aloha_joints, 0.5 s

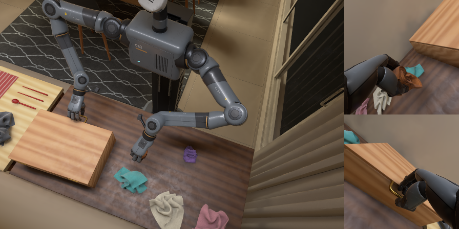R joints 46 99 -103 125 -35 -32 126, 456 -302 941, 21 1 -98, 97 12 21, 19, tips 17 28 123, 25 65 125, 6 62 123, -14 66 121. L joints 62 71 -89 131 24 -58 86, 515 111 1006, 2 -1 -100, -98 20 -2, 26, tips 17 -25 124, 25 -68 125, 6 -69 124, -14 -68 121. Torso joints 771. Base. Camera 774 319 2074, -44 -12 -89, -41 91 8
[1.077, 1.239, -1.554, 2.294, 0.423, -1.017, 1.505, 0.28, 0.017, -0.025, 0.124, 0.025, -0.068, 0.125, 0.006, -0.069, 0.124, -0.014, -0.068, 0.121, 0.811, 1.729, -1.793, 2.182, -0.607, -0.567, 2.194, 0.20, 0.017, 0.028, 0.123, 0.025, 0.065, 0.125, 0.006, 0.062, 0.123, -0.014, 0.066, 0.121, 0.771, 0.000, 0.000, 0.000]

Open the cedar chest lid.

[1.078, 1.238, -1.554, 2.291, 0.424, -1.016, 1.504, 0.27, 0.017, -0.026, 0.123, 0.025, -0.068, 0.125, 0.006, -0.068, 0.124, -0.014, -0.068, 0.121, 0.816, 1.727, -1.796, 2.177, -0.583, -0.548, 2.178, 0.26, 0.017, 0.027, 0.123, 0.025, 0.066, 0.125, 0.006, 0.071, 0.127, -0.014, 0.067, 0.121, 0.771, 0.000, 0.000, 0.000]
